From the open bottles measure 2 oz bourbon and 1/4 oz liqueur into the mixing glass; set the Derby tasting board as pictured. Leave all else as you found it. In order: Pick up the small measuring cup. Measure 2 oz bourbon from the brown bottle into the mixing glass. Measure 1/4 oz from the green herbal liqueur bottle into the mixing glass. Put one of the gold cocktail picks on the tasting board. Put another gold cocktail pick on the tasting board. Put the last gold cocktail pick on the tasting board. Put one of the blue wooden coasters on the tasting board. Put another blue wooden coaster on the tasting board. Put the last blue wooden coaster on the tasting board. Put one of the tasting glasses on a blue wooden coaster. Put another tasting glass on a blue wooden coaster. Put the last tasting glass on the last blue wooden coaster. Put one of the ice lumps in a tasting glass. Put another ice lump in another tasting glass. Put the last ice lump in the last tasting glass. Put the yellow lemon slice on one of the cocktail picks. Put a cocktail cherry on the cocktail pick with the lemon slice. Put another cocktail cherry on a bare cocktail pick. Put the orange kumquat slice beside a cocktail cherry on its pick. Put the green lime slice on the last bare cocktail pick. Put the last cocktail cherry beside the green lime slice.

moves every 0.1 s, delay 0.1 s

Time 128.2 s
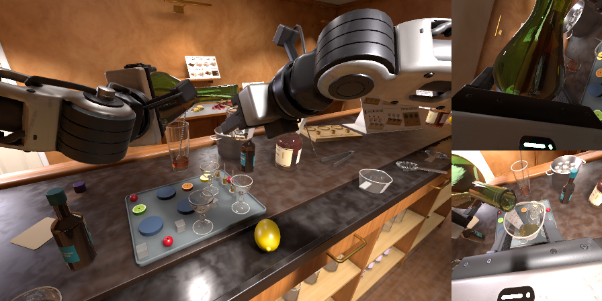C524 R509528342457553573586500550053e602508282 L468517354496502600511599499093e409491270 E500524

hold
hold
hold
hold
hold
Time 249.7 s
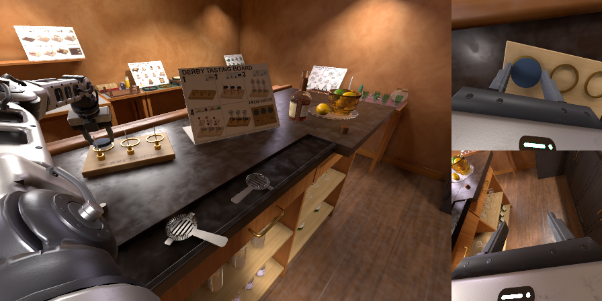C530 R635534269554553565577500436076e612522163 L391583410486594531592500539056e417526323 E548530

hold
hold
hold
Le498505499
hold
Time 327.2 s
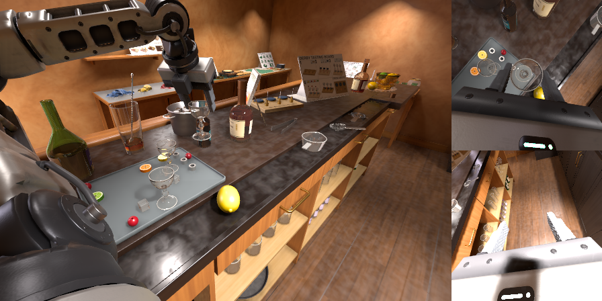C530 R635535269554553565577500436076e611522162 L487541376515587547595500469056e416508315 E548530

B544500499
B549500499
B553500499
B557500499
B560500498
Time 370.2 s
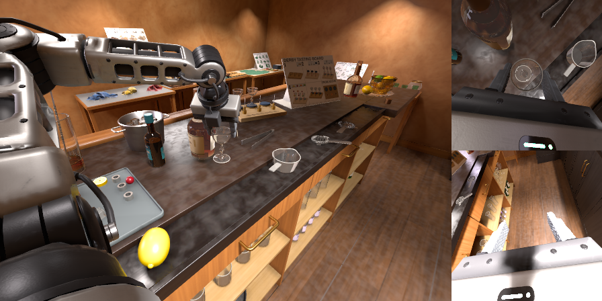C530 R635535269554553565577500436076e609522160 L500561380511587548597500477057e425508323 E548530

B576500501
B576500501
B577500500
B577500501
B577500501
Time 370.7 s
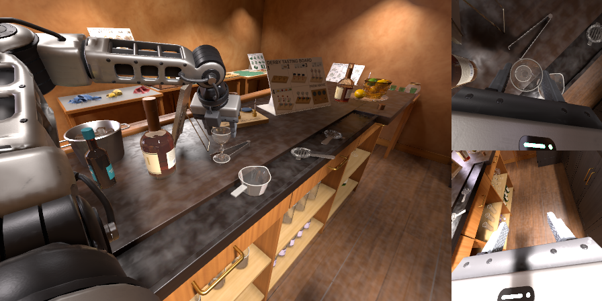C530 R635535269554553565577500436076e609522160 L500561380511587548597500477057e425508323 E548530

B577500501
B576500501
B575500501
B574500500
B573500500
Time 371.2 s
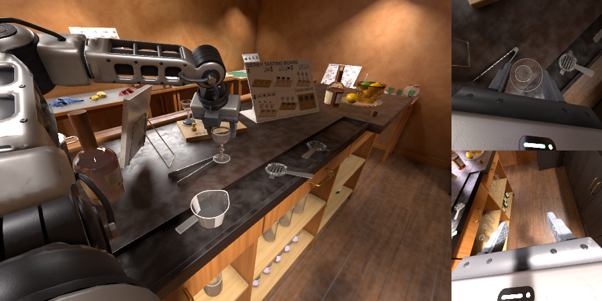C530 R635535269554553565577500436076e609522160 L500561380511587548597500477057e425508323 E548530

B571500501
B569500501
B566500501
B564501501
B562501501
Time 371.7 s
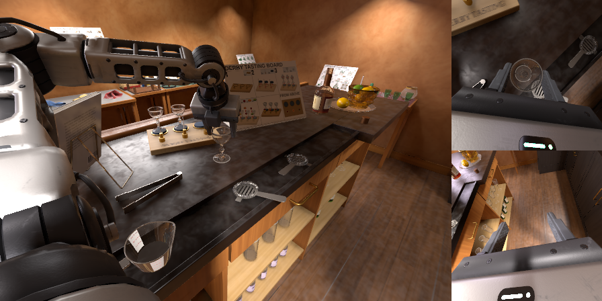C530 R635535269554553565577500436076e609522160 L500561380511587548597500477057e425508323 E548530

B559500500
B556499500
B553500500
B549500501
B546500501
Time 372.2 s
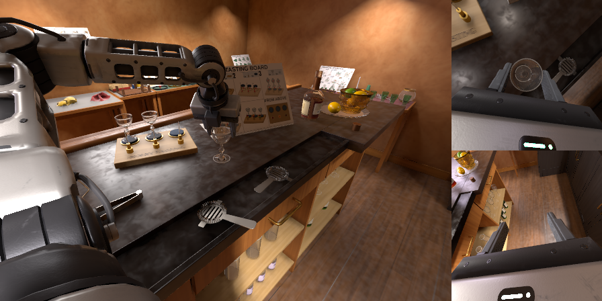C530 R635535269554553565577500436076e610522161 L500561380511587548597500477057e426508324 E548530

B542500501
B539500500
B534500500
B530500500
B526500500
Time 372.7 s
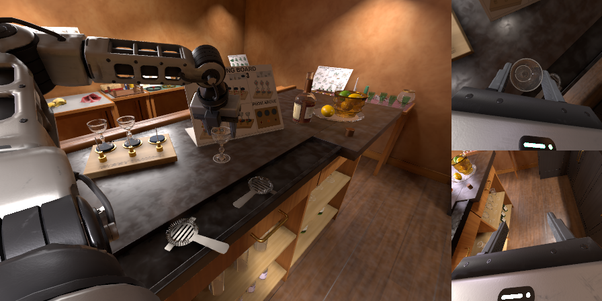C530 R635535269554553565577500436076e611522162 L500561380511587548597500477057e426508324 E548530

B522500500
B518500501
B513500501
B509500500
hold
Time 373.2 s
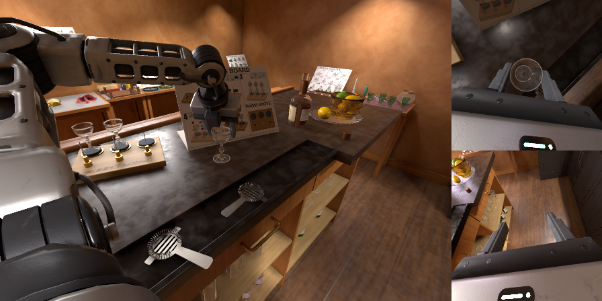C530 R635535269554553565577500436076e612522162 L500561380511587548597500477057e427508325 E548530

hold
hold
hold
hold
L488500507500497500500
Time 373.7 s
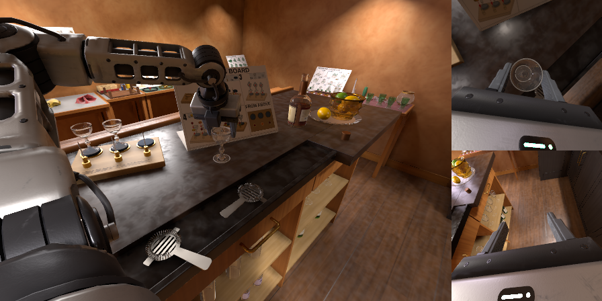C530 R635535269554553565577500436076e612522163 L500561380511587548597500477057e428508326 E548530

L473500514500494500500
L461500521500491500500
L454500525500489500500
L451500527500488501500e485508490
L450500526501488501500
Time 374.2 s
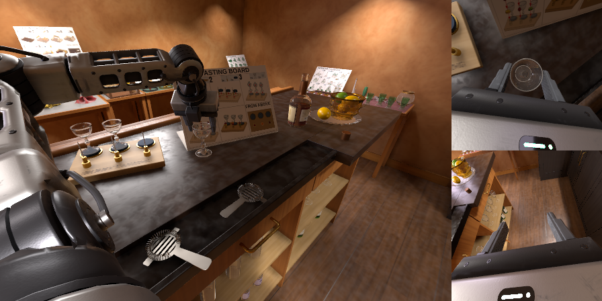C530 R635535269554553565577500436076e612522163 L483561389505587549600499491057e421517324 E548530

L449499526501487501500
L450499526500487500500
L450499527500488500500
L450500527501488501500
L450499526501488501500
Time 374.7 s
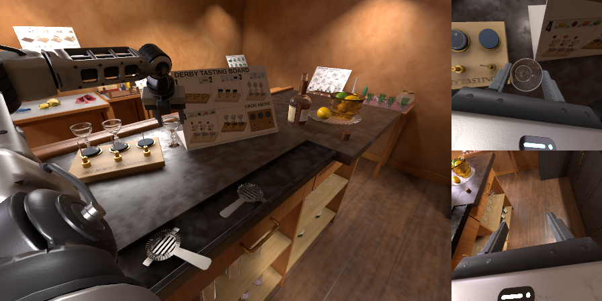C530 R635535269554553565577500436076e612522163 L456561403494587549599500514057e416514319 E548530

L450499526500488501500
L451500526500488500500
L454501525501489500500
L464505519501492501500
L477510512500495501500
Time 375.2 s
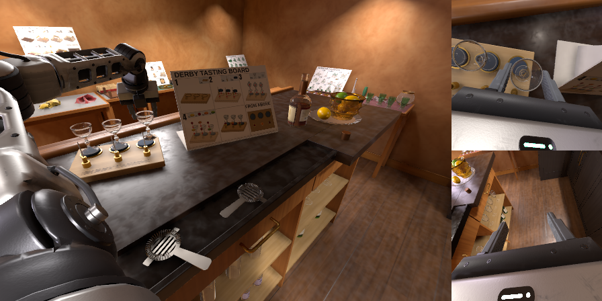C530 R635535269554553565577500436076e612522163 L431561416483587547594500534057e418518321 E548530

L490508505500497500500
hold
hold
hold
hold
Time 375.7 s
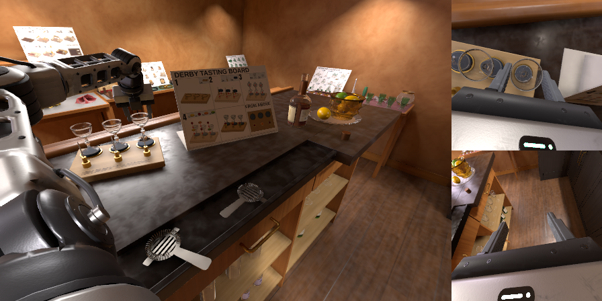C530 R635535269554553565577500436076e612522163 L426564418481587546593500538057e419521323 E548530

hold
L500501500
L500503501
L500504501
L500505501
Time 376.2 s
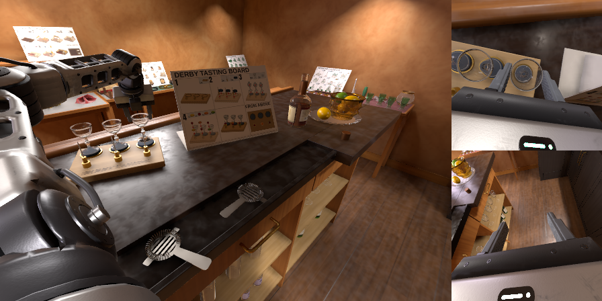C530 R635535269554553565577500436076e612522163 L426565419481587546593500537057e419521323 E548530

L500505500
L500505500
L501503500
hold
hold
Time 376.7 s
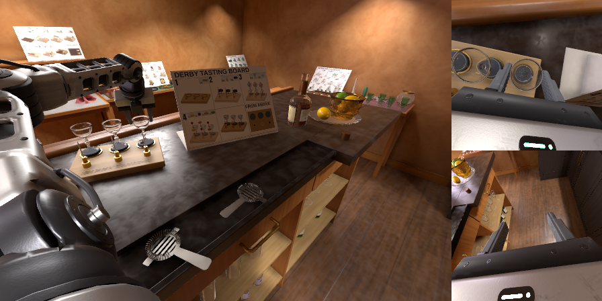C530 R635535269554553565577500436076e612522163 L427567419481587546593500537057e419521324 E548530

hold
hold
hold
L500501499
hold
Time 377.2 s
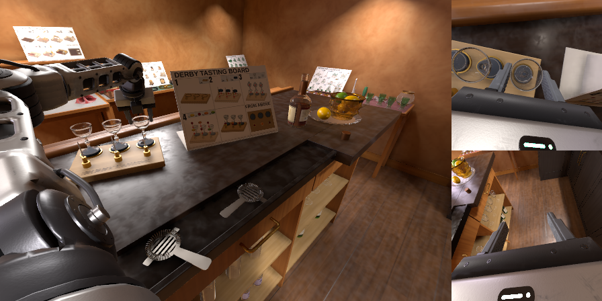C530 R635535269554553565577500436076e612522163 L427567419481587546593500537057e419521324 E548530

hold
hold
L499501500500500500511
hold
L500500500
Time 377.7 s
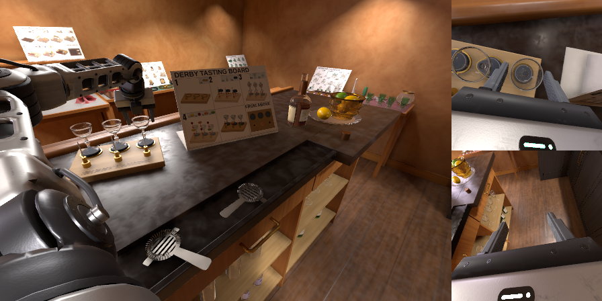C530 R635535269554553565577500436076e612522163 L426567418481587546593500537068e418521323 E548530

hold
L500495500
L500486500
L507480496500502500500
L521478488500506500500
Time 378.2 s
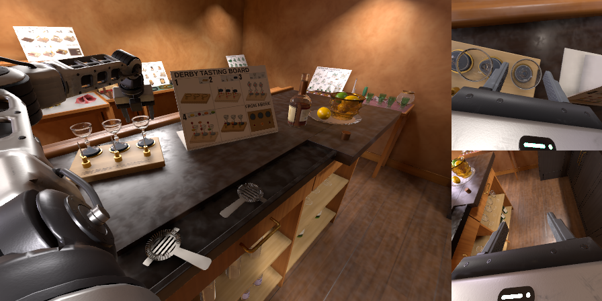C530 R635535269554553565577500436076e612522163 L427563418482587546593500537068e419520323 E548530

L534481479500510500500
L542487474500512500500
L546492472500513500500
L547494471500514500500
L548494471499514500500e497497495
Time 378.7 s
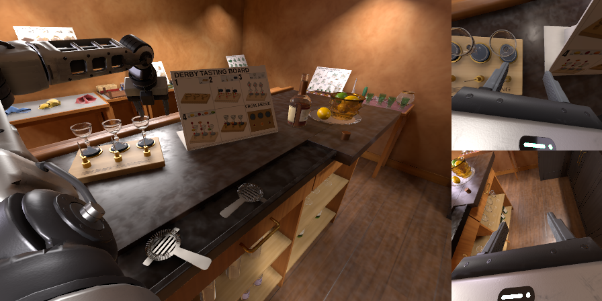C530 R635535269554553565577500436076e612522163 L447556406490586550598500518068e416513317 E548530

L548493471499514500500
L548493471500514499500
L547493471500513499500
L547492471499513499500
L548494471499514500500
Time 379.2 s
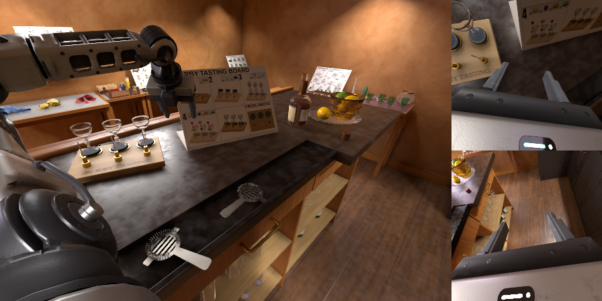C530 R635535269554553565577500436076e612522163 L472552391503586550600500493068e415511316 E548530

L543494474500513500500
L535495479500510500500
L523496486500507499500
L511499493
hold
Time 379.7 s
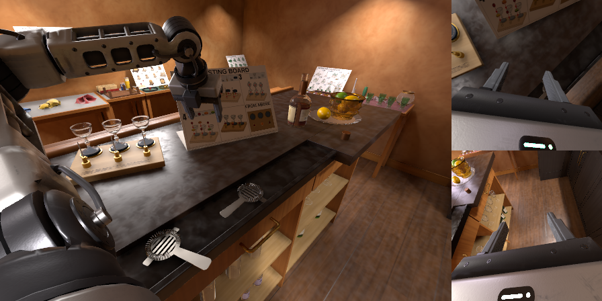C530 R635535269554553565577500436076e612522163 L490549380512586549597500475068e419511320 E548530

L500500500499500500500
hold
hold
hold
B499500500
